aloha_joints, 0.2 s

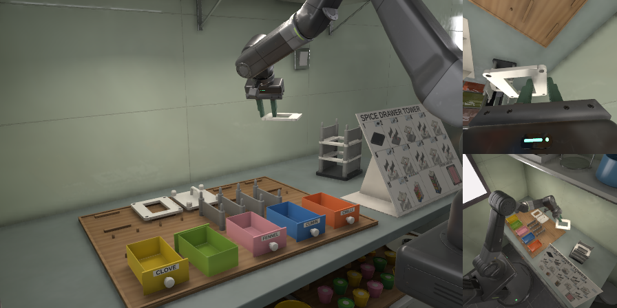R joints -5 48 66 -34 54 78, 743 -93 253, 31 -43 -85, 82 58 0, 29. Torso joints 515. Base. Camera -141 702 410, 79 -57 -24, -59 -80 -3
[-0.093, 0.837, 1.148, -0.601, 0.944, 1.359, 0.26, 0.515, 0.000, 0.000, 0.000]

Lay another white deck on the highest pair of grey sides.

[-0.016, 0.845, 1.106, -0.594, 0.980, 1.348, 0.00, 0.515, 0.000, 0.000, 0.000]
